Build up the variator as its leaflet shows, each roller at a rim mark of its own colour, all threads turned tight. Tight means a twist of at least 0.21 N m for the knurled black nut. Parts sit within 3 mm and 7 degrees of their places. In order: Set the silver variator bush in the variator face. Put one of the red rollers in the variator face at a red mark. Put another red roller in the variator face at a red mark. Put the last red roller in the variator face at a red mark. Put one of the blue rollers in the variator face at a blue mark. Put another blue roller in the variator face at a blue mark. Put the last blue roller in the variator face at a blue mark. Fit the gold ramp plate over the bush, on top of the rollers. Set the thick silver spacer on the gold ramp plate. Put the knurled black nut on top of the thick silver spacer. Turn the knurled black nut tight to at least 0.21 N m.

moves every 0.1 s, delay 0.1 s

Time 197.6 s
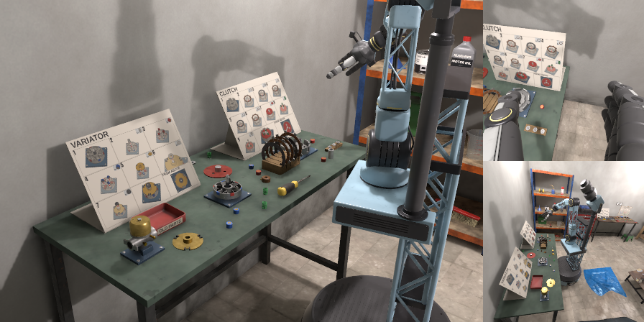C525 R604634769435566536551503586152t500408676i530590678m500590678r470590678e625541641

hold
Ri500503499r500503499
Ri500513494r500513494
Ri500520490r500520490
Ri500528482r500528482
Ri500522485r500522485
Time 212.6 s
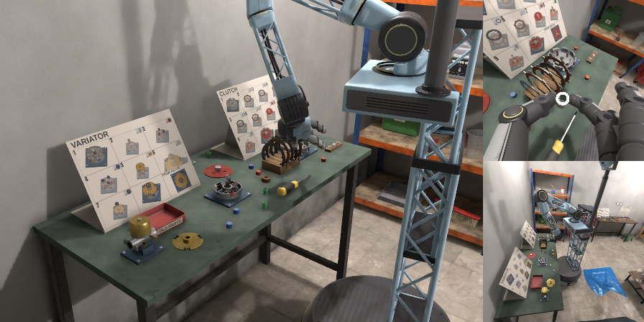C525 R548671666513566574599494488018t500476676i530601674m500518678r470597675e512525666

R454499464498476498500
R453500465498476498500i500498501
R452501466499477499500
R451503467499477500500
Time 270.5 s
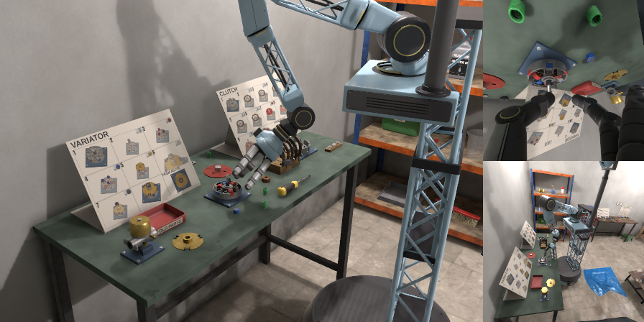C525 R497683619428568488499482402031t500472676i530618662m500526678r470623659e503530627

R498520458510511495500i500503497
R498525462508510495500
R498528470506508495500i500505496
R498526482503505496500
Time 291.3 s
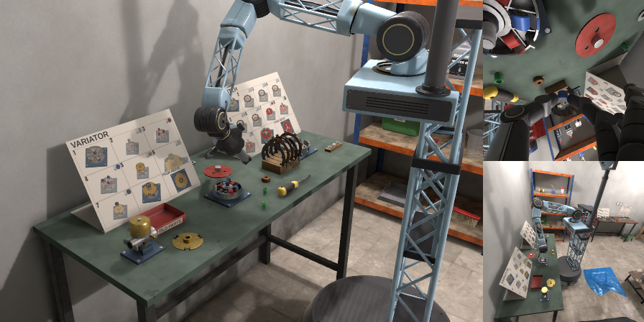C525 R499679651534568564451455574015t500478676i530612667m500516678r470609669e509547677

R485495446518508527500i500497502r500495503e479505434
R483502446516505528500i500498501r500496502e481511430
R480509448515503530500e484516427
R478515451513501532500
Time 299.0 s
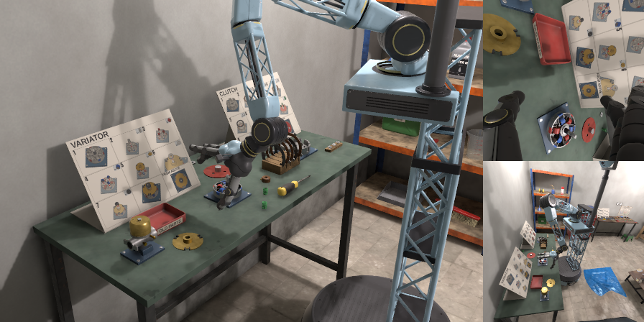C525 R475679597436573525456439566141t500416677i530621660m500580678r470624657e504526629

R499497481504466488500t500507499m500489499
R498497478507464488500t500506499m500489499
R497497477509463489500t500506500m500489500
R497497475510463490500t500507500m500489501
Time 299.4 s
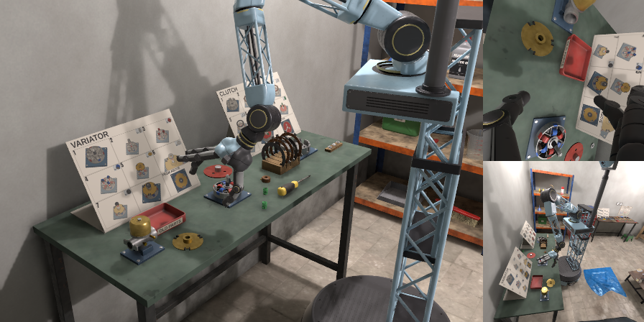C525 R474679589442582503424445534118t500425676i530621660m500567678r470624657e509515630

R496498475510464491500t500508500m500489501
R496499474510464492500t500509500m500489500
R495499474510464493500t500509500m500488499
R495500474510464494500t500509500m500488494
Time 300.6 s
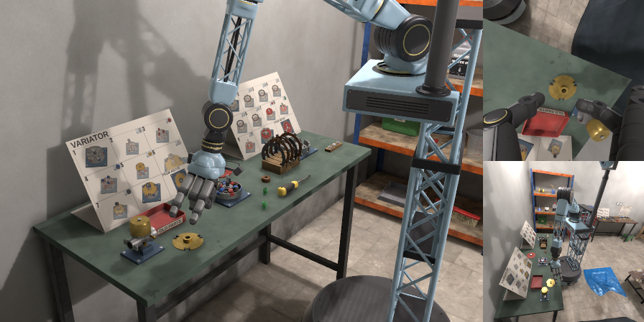C525 R469683559484598486470481406052t500456671i530621660m500531660r470624657e518509591

R474528494508501491500t500508493m500499500e492541467
R477533499505509492500t500498504i500502498m500496499r500497502e489544476
R484534502503510495500t500495504i500504496m500500499r500501500e488541486
R492530503501507497500t500499498i500504496m500501500
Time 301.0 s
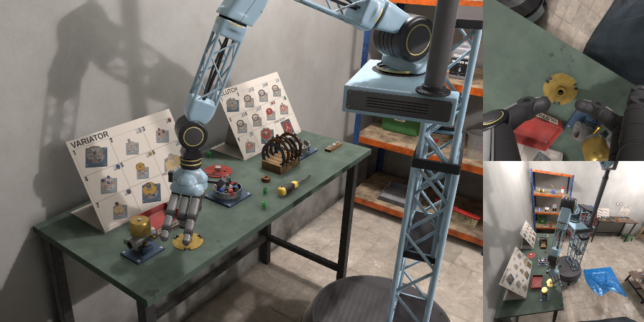C525 R460694556497600496475495403040t500466659i530621661m500529660r470624658e515524579

R496522501t500504496
R499512501t500505496
R501504500500501501500
Rt500503499
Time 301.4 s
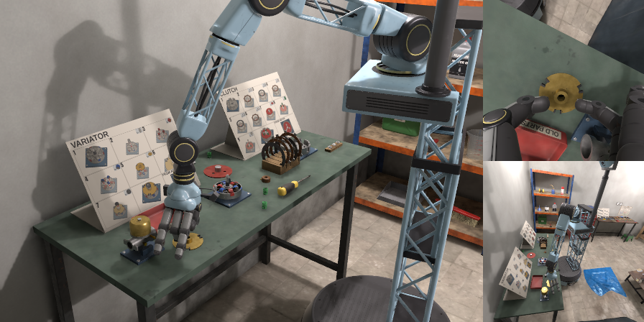C525 R458703557500600497469497405042t500465659i530620661m500530660r470625656e512534577

R501499500t500502500
hold
hold
R501494500500496500500
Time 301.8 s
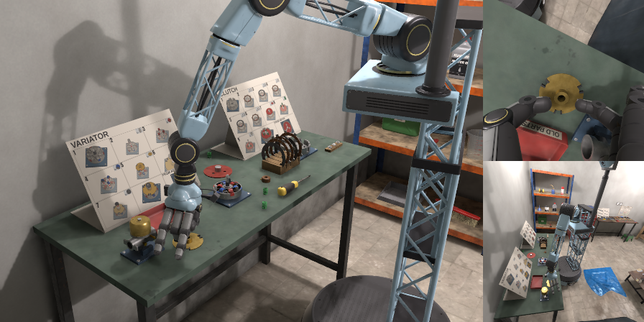C525 R458703557499600497468497405039t500468658i530620661m500530660r470625656e512533577

R501489500500492500500
R500487500500484501500
R500490501500477501500
R500494501500469500500
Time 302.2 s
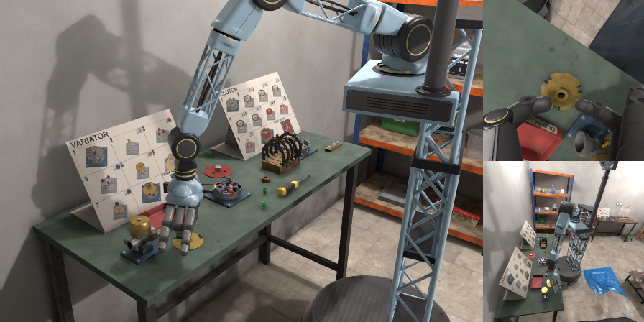C525 R458700557499600497483497401038t500468658i530620661m500530660r470625656e512531579

R500498501500466498500
R500503502500467499500
R499507501500472500500
R500511500500480500500
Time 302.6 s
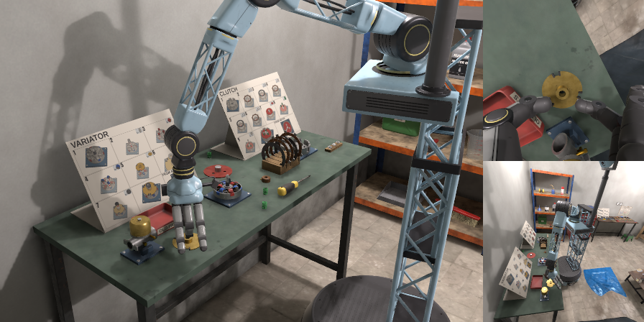C525 R458699557501600497528497404038t500468658i530620661m500530660r470625656e510530586

R500512500499488500500
R501509501
hold
hold
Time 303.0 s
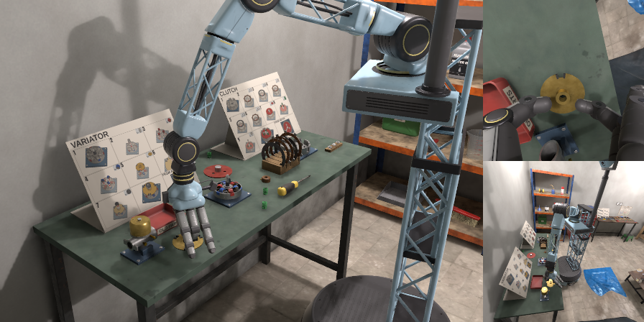C525 R458703557502600497543496410038t500468658i530620661m500530660r470625656e507534589

R500499500500500500500
hold
R500501500500498500500
R501502500500494500500
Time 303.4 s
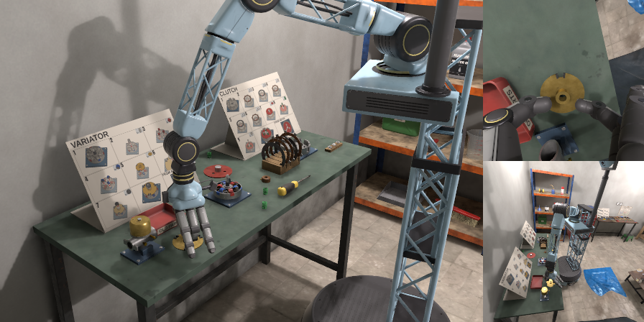C525 R458703557502600497543496410038t500468658i530620661m500530660r470625656e507534589

R501503500500491500500e500502498
R500502501500490500500
R500503500500493501500
R500504500500496501500
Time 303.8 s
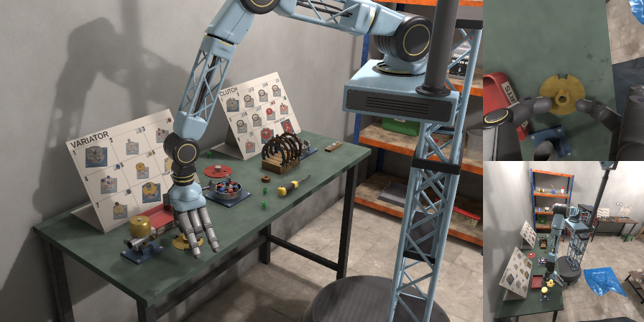C525 R459704557502600497553496416038t500468658i530620661m500530660r470625656e507535589

R500506500
R500506500
R501506500
R501505500
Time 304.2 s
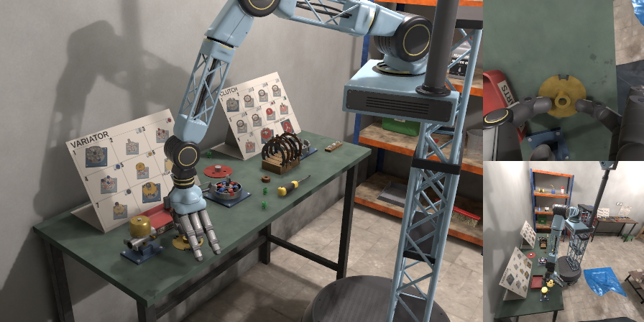C525 R458707557501600497555497417038t500468658i530620661m500530660r470625656e506537588

R500505500
R500504500
hold
R500501500
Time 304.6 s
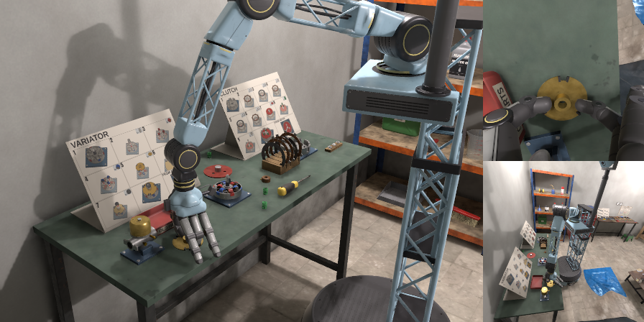C525 R458709557501600497555497417038t500468658i530620661m500530660r470625656e506539588

R500502500
R500503500
R500500500
hold
hold
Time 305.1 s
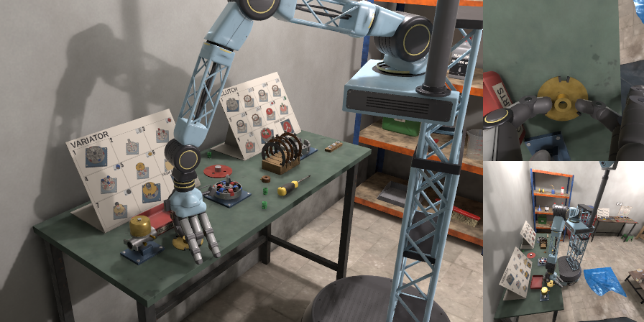C525 R458709557501600497555497416038t500469657i530620661m500530660r470625656e506539588

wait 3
Rt500502500m500497500
Rt500504500m500495500
Rt500504500
R501500500t500504500m500495500
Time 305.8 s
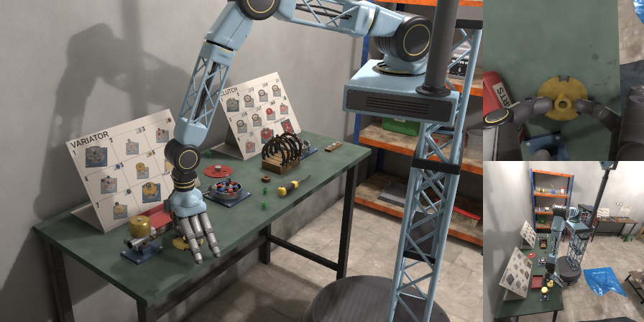C525 R458709557501600497555497417035t500470658i530620661m500528660r470625656e506539588

Rt500503500m500495500
Rt500503500m500495500
Rt500503500m500495500
Rt500500499m500498499
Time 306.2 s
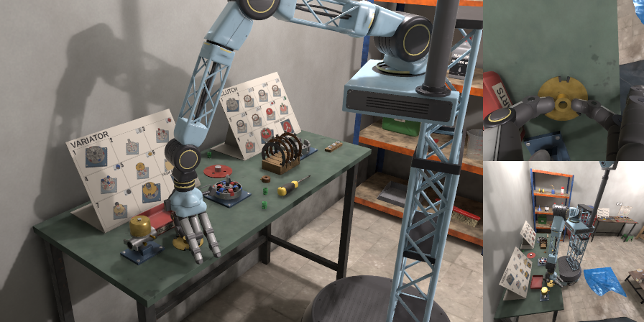C525 R459709557501600497555497417025t500474658i530620661m500522661r470625656e506539588

Rt500504498i500502498m500491496r500495504
Rt500508496i500498501m500484492r500493506
R500499501t500510495i500495504m500482490r500493506
R500496501t500510495i500494505r500492506
R500491501t500512495i500496503m500482491r500492506
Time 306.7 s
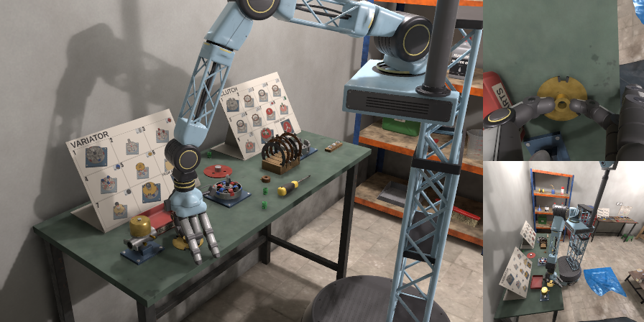C525 R459709557501600497555497417022t500474657i530613667m500519659r470619662e506539588

R500483501500501500500i500497502r500492506
R502476506500504499500i500497502r500492505
R505467514500508499500r500492505
R509463525500514499500i500497502r500492505
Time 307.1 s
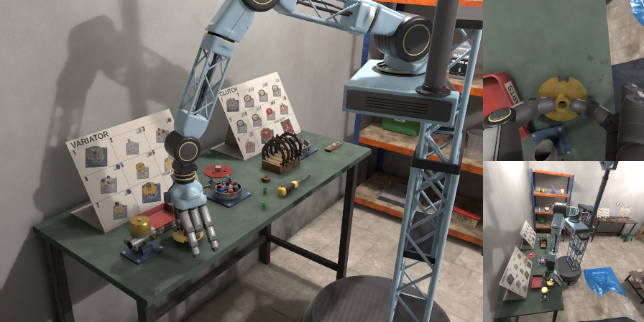C525 R459702559502600497552497415022t500475657i530609669m500520660r470609669e507534589

R514463537501521500500r500492505
R518469547501525499500r500492504
R520474552501526499500
R520479556500527500500r500496502
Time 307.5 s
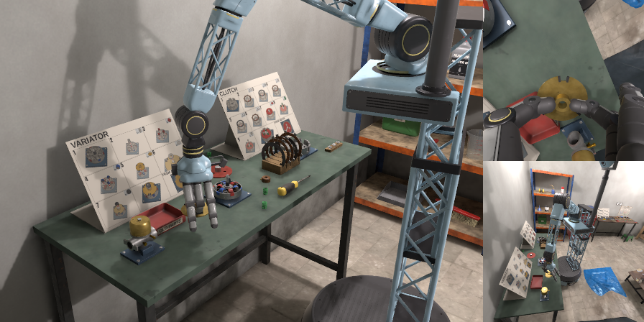C525 R465688574501600497525497403022t500475657i530607671m500520660r470599674e512518596

R521483556501527500500r500496502e510473522
R522487557501527500500e509477522
R522490556501527501500e507481524
R522493558500527501500e505484529
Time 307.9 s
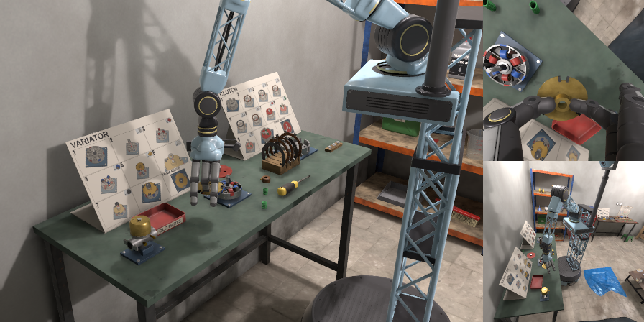C525 R474682596499600498487498401022t500475657i530607671m500520660r470595676e516506606

R522495558500527500500e503488532
R520498554500527499500e502493533
R518502546500525499500e500497530
R514507536500520499500e497503524
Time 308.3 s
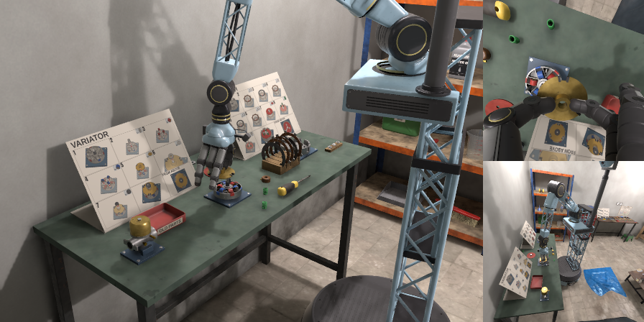C525 R481680616498600498455497411022t500475657i530607671m500520660r470595677e517501619

R510511524500513499500e494508517
R505512513500507500500e494509509
R502507505500503500500e497506502
Re500501499
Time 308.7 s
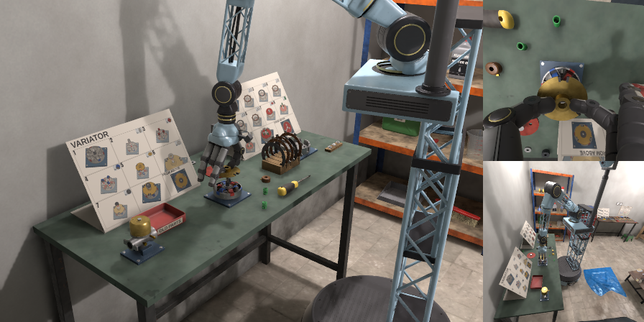C525 R486685628498600498437497423022t500475657i530607671m500520660r470594677e516503627

hold
hold
hold
R501501500t500509496m500485492
R501502500t500508497m500486494
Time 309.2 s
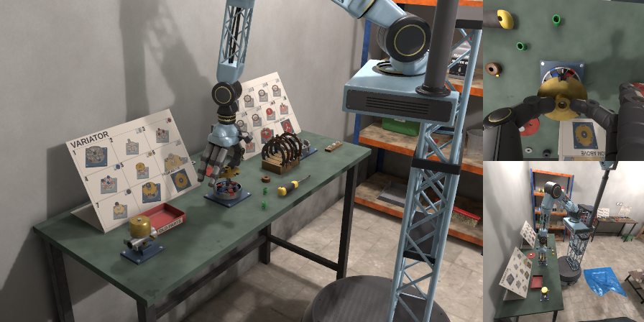C525 R486685628498600498436497423022t500475657i530607671m500520660r470594677e516504627

R501504500t500507497m500488494
R501504500
R501504500m500489494
R501505500t500506498m500489495
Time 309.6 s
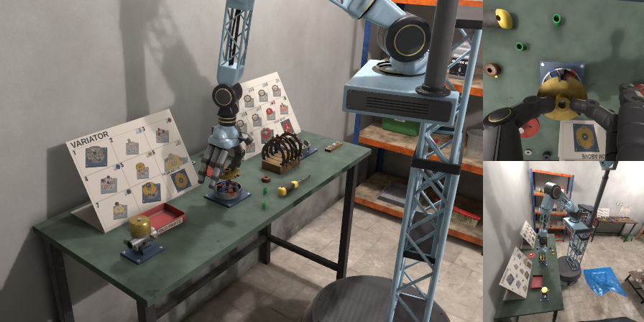C525 R486686628498600498437497423022t500475657i530607671m500520660r470594677e515505627

R500505500500500501500
R500506500
R500505500m500490495
R500505501
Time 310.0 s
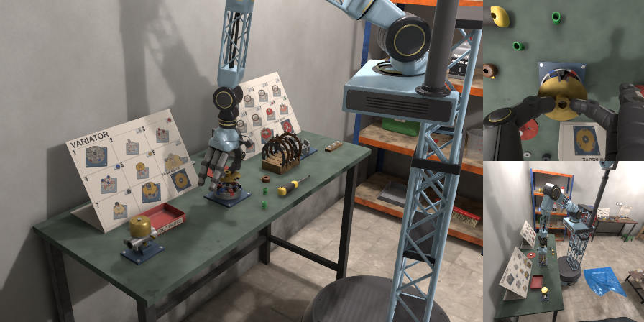C525 R486689627497600498437497423023t500474658i530607671m500520660r470594677e514507628

R500505501
R501506501
R501506500
R500505500
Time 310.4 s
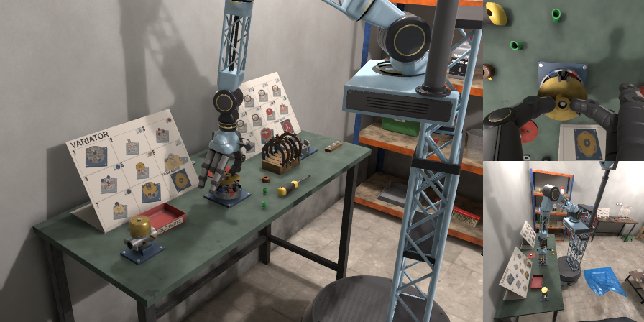C525 R486691628497600498437497423023t500474658i530607671m500520660r470594677e512509629

R500505500
R500505500
R501505500
R500504500
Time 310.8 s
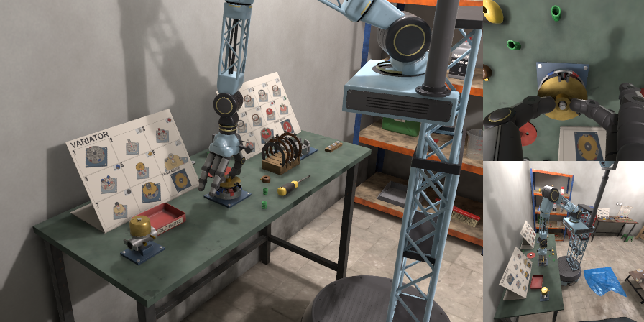C525 R486694628497600498437497423023t500474658i530607671m500520660r470594677e511511629

R501503500
R500503500
R500503500
R500503500
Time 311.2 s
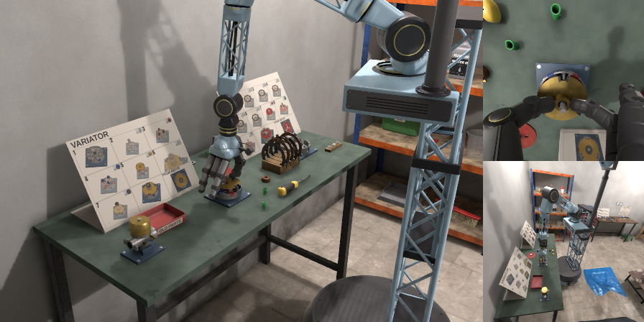C525 R486696628497600498437497423023t500474658i530607671m500520660r470594677e510513629

R500503500
R500503500
R500502500
R500502500
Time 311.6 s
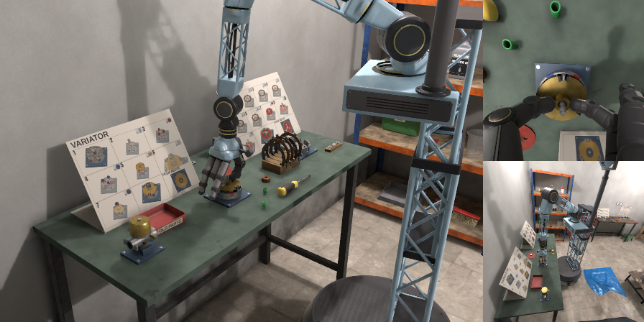C525 R486697628497600498437497423023t500474658i530607671m500520660r470594677e510514629

R500502500
R500502500
R500502500
R501503500
R500499500
hold
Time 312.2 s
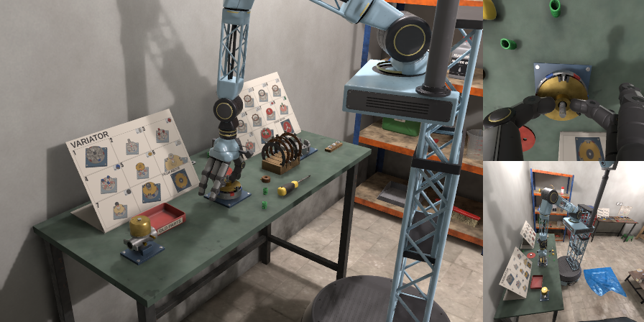C525 R486698628497600498437497423022t500474657i530607671m500520660r470594677e509515629

hold
hold
hold
hold
